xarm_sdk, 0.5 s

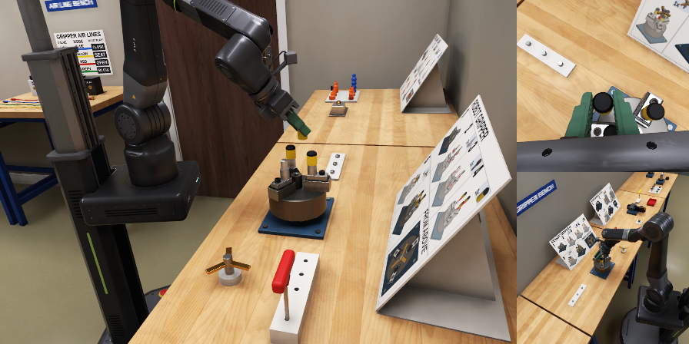R 501 -182 205, 58 24 -78, 38 -93 0, 22. Base. Camera 459 -1055 495, -7 91 -41, 100 4 -8
arm.set_servo_cartesian([500.8, -182.0, 204.5, 180.0, -38.7, 22.3])
arm.set_gripper_position(170)
base.move(0.0, 0.0, 0.0)

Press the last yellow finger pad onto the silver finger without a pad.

arm.set_servo_cartesian([456.3, -260.6, 217.6, 180.1, -38.8, 16.1])
arm.set_gripper_position(0)
base.move(0.0, -0.1, 0.0)
